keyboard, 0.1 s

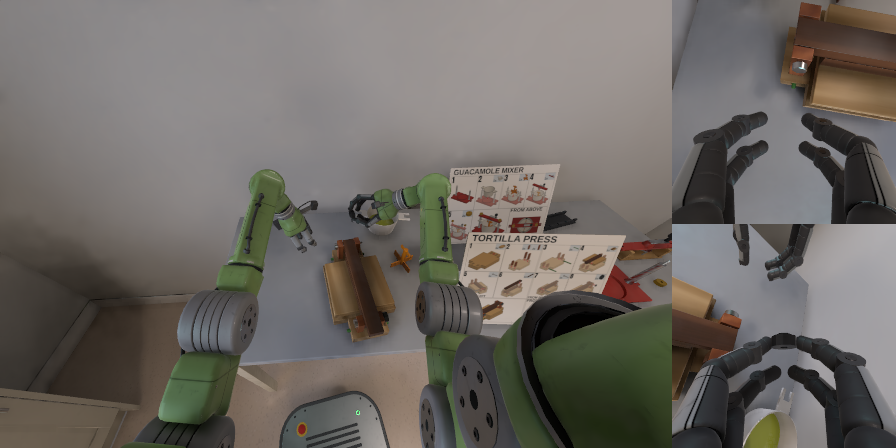R 70 531 537, -73 62 28, -26 -64 72, 22, tips 18 -19 147, 18 19 147, -18 12 145, -18 -11 145. L -97 581 464, 29 95 10, 34 0 -94, 36, tips 18 26 147, 18 -26 147, -18 -26 147, -18 26 147. Base. Camera 730, 0 74 68, 100 0 0

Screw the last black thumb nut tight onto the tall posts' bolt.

R> x15 L> x1 B 0 4 -2.3
